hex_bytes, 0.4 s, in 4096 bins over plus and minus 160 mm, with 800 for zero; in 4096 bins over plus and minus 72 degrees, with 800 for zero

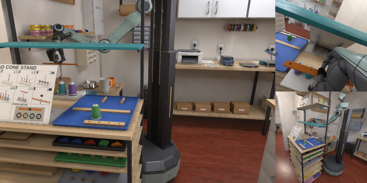R -527 252 1407, 25 96 -8, -29 0 -96, 10, tips 22 35 128, 23 77 129, 8 52 86, -14 48 76. Base. Camera 1327, 0 31 95, 100 0 0

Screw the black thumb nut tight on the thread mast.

7F57FA802712802B73FFF80282D7FD80B7DF7FF8007FD7BB80080E7DD800800800
